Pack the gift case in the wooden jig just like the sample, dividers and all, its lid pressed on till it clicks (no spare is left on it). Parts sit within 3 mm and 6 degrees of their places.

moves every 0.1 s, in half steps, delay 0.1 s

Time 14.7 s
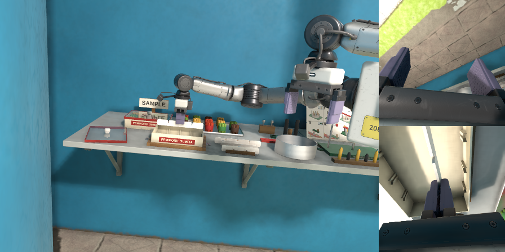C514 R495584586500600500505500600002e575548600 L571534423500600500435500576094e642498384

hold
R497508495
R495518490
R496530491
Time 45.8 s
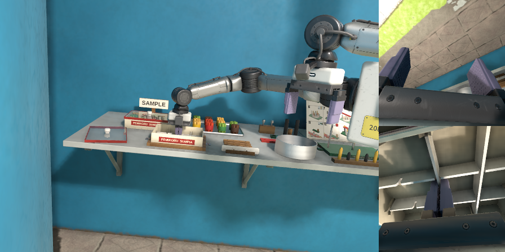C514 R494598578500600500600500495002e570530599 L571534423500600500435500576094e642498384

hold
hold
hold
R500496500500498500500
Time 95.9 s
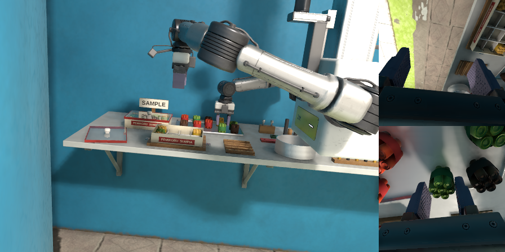C514 R548591631500600500600500495040e626527647 L493534518500600500504500600094e519499441

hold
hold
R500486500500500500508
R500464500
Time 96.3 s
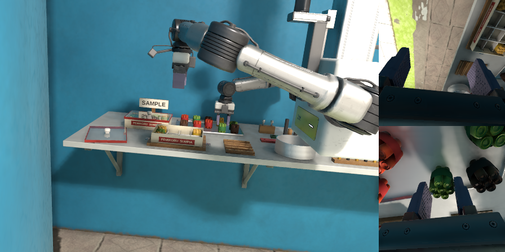C514 R548591631500600500600500495038e626527647 L493534518500600500504500600094e519499441

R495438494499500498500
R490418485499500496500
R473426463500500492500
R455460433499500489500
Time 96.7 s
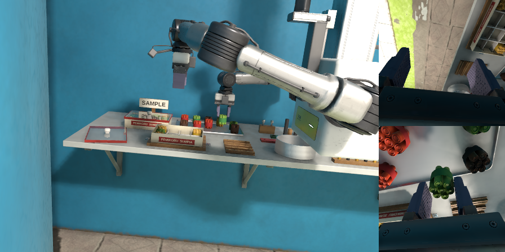C514 R546576628503600500600497495039e624527648 L493534518500600500504500600094e519499441

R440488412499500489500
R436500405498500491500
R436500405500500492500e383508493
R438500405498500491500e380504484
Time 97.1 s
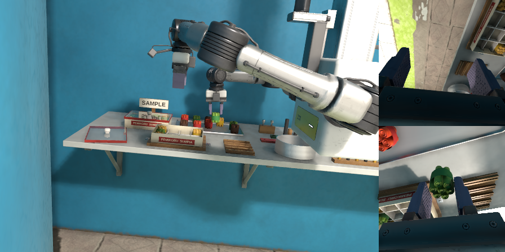C514 R533575609510599500599490495039e601530647 L493534518500600500504500600094e519499441

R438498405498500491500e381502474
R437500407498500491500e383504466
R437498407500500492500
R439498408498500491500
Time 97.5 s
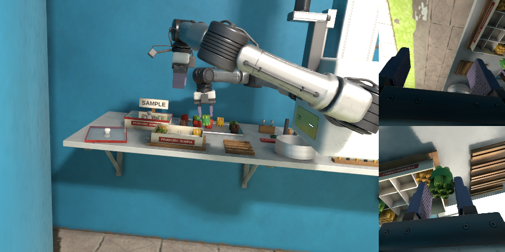C514 R520575590517599499598483495039e576530641 L493534518500600500504500600094e519499441

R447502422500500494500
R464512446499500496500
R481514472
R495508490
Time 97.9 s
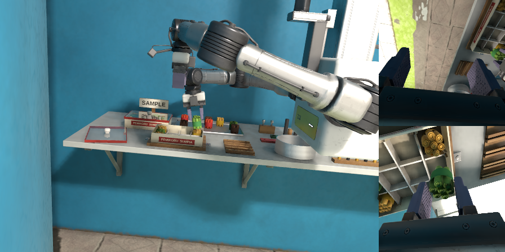C514 R512576577521598499598479495039e563532634 L493534518500600500504500600094e519499441

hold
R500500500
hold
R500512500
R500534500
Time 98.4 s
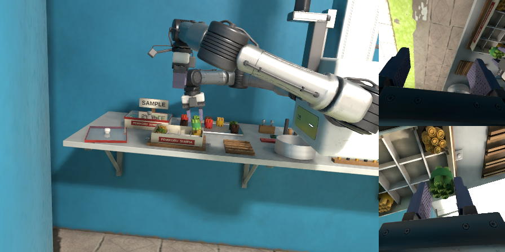C514 R512576577520598499598480495039e562532633 L493534518500600500504500600094e519499441

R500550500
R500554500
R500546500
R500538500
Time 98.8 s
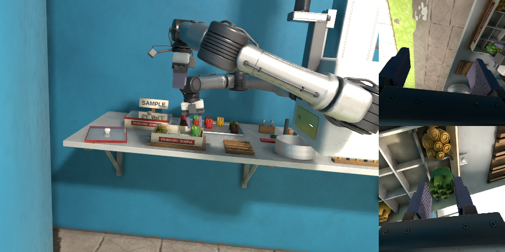C514 R512586577521598499598479495039e562536633 L493534518500600500504500600094e519499441

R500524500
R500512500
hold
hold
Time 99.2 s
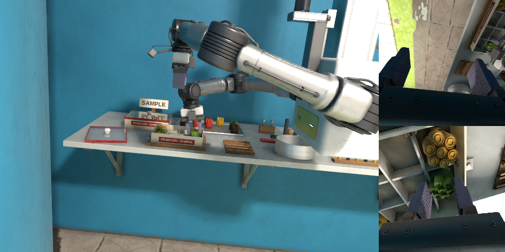C514 R512591577521598499598479495039e562538633 L493534518500600500504500600094e519499441

hold
hold
R500500500500500500512
hold
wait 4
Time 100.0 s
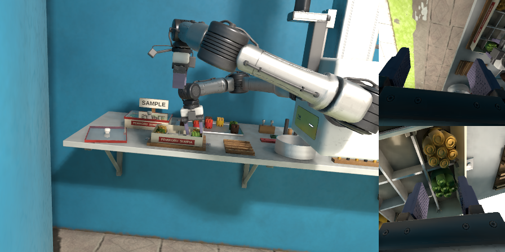C514 R512591577521598499598479495051e562538633 L493534518500600500504500600094e519499441

R504498501
R513496499
R519496499
R517498499
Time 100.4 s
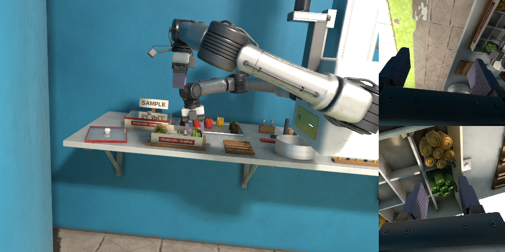C514 R514590577520598499598479495051e564537634 L493534518500600500504500600094e519499441

R510494501
R504484501
R505472512
R510466530501500502500
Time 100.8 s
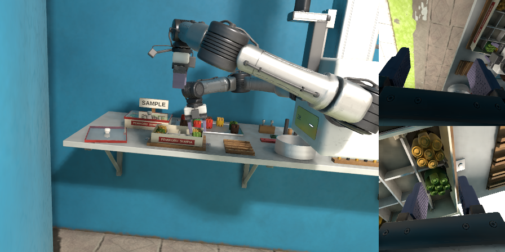C514 R516587578520598499598480495051e565536635 L493534518500600500504500600094e519499441

R521474558501500504500e555478533
R533488587500500506500e578480539
R541500603500500506500
R542504606500500506500
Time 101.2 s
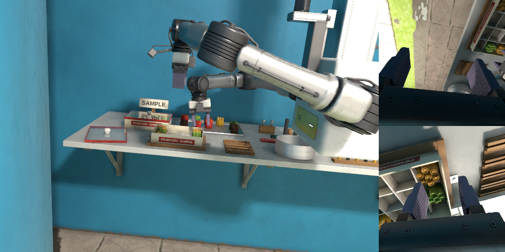C514 R522584593516599499599484495051e580533642 L493534518500600500504500600094e519499441

R540504605500500506500
R540502605500500506500
R540502607502500507500
R540502607502500507500
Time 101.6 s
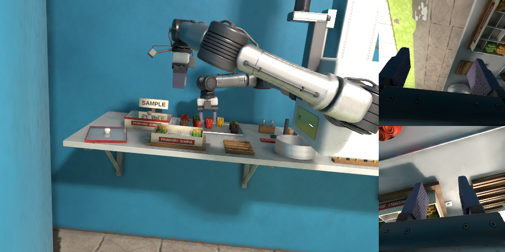C514 R530584615512599499599488495051e600531647 L493534518500600500504500600094e519499441

R540502607500500506500
R540502605500500508500
R540502605502500509500
R540504607502500507500
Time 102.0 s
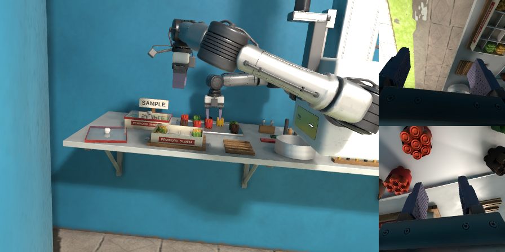C514 R538585637506600499600494495051e616528648 L493534518500600500504500600094e519499441

R538502605500500506500
R539502603500500506500e549498497
R534502591500500506500
R526502568501500504500
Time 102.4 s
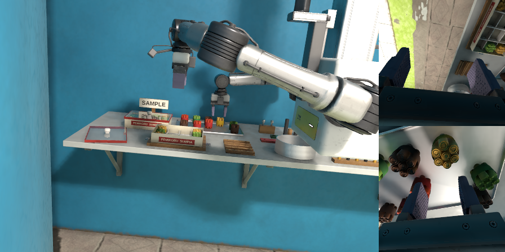C514 R546585658501600499600499495051e626527647 L493534518500600500504500600094e519499441

R516500540501500502500
R505500518
hold
hold
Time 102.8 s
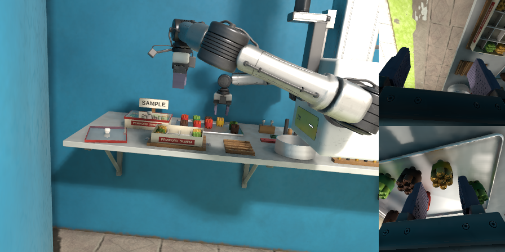C514 R548585664500600500600500495051e627527647 L493534518500600500504500600094e519499441

hold
R501512498
R501524498
R501530498
R500526500
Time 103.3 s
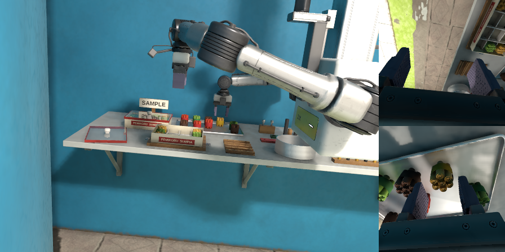C514 R549589663500600500600500495051e627527647 L493534518500600500504500600094e519499441

R500516500
hold
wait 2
R500500500500500500487
hold
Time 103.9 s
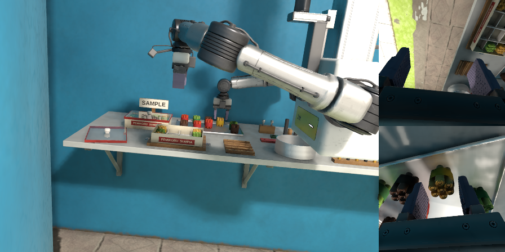C514 R548591663500600500600500495051e626527647 L493534518500600500504500600094e519499441

hold
hold
hold
R500500500500500500496
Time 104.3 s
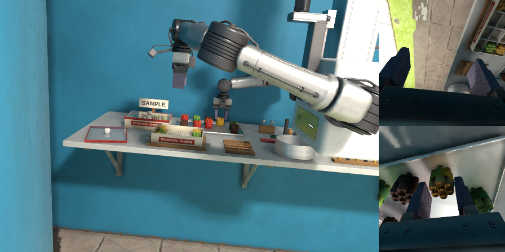C514 R548591663500600500600500495039e626527647 L493534518500600500504500600094e519499441

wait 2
R500488500
R500468500
R497442497
R495418488501500498500
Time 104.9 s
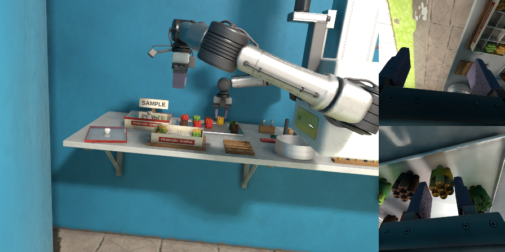C514 R549587663500600500600500495039e627526647 L493534518500600500504500600094e519499441

R486424463501500496500
R474456430500500494500
R465488407500500494500
R461500397500500494500
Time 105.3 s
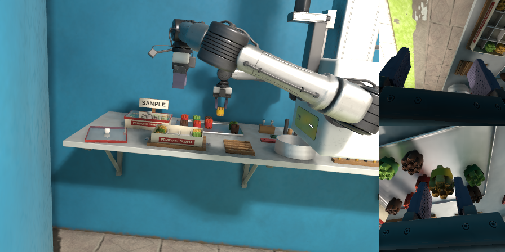C514 R545575654503600500600497495039e624526648 L493534518500600500504500600094e519499441

R461500397500500494500
R463500398498500493500
R463500398498500493500
R463500398500500494500
